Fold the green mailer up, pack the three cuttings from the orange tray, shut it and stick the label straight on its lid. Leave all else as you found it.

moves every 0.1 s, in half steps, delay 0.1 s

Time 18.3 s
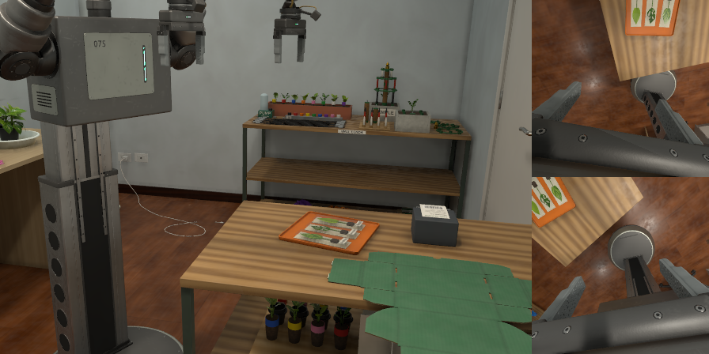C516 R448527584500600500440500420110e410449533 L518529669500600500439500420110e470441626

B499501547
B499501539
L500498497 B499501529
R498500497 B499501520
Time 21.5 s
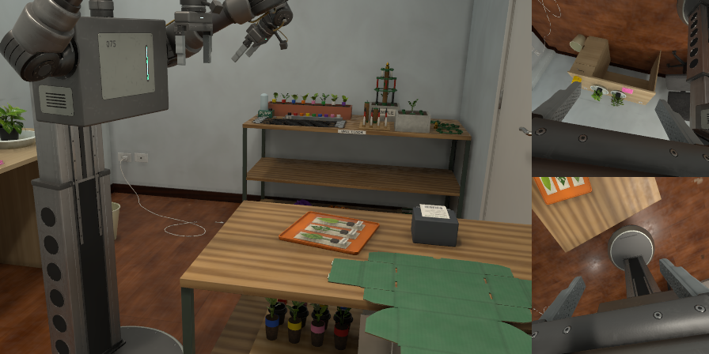C516 R453527597500600500455500411110e425449540 L477528719436568535462511408110e499483628

L464450506526490536500e531616491
L471448505530490535500e526622497
L481446508535492531500e522626506
L489442511542494531500e517632515
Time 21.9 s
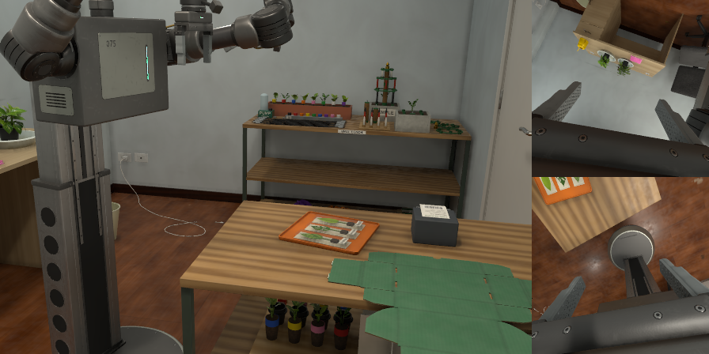C516 R453527597500600500455500411110e425449540 L469518721419543540465520408110e505506626

L497436515548498529500e513632526
L505430519555504528500e507636538
L516420520561510529500e500638551
L528410513563514532500e491634560
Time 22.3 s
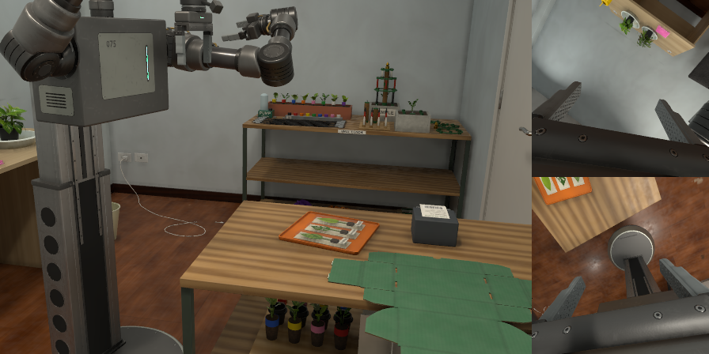C516 R453527597500600500455500411110e425449540 L468505724413511548461542418110e508533631

L542404498567518537500e482632568
L558404477568520541500e471630573
L577406455569522545500e459628581
L592416433568524551500e450620585
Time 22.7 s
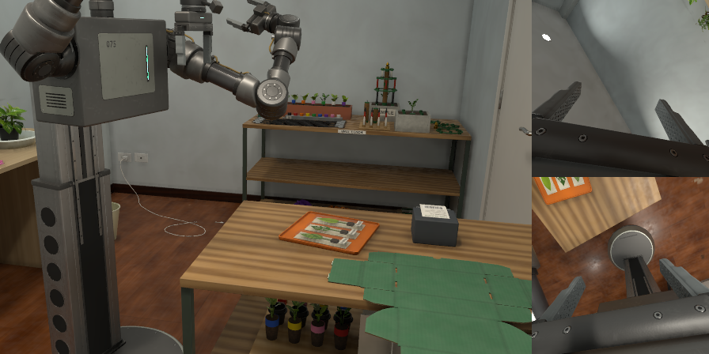C516 R453527597500600500455500411110e425449540 L477486723422467552440562449110e504559644

L605434410567526557500e439614591
L616458386567526559500e432606594
L624486367567524559500e426592596
L630520352568524564500e418582600
